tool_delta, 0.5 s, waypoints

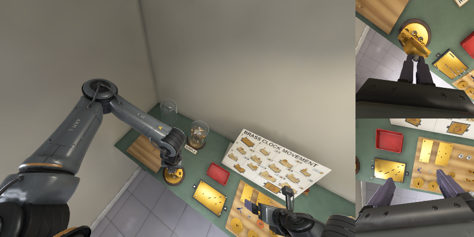R 341 619 -4, 6 97 25, 97 0 -22, 94. L -26 671 167, 0 100 0, 100 0 -7, 13. Base. Camera 880, 0 81 59, 100 0 0

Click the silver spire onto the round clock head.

L499499515500500500487 B500500500
